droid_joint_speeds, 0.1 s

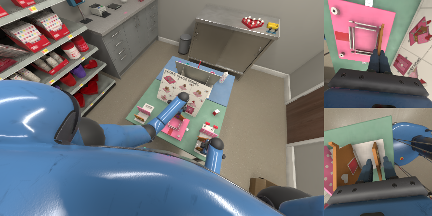R joints 4 -21 112 0 -91 -85, 299 -233 59, -1 0 -100, -99 17 0, 31. L joints -25 19 77 0 -97 -75, 510 15 117, 0 0 -100, 99 -17 0, 6. Torso joints 805. Base. Camera 92 21 913, 46 15 -87, 31 -95 0

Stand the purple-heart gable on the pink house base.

[-0.02, 0.02, -0.03, 0.00, 0.00, 0.02, 0.67, 0.00, -0.01, -0.04, 0.00, 0.04, 0.00, 1.00, -0.001, 0.000, 0.000, 0.00]
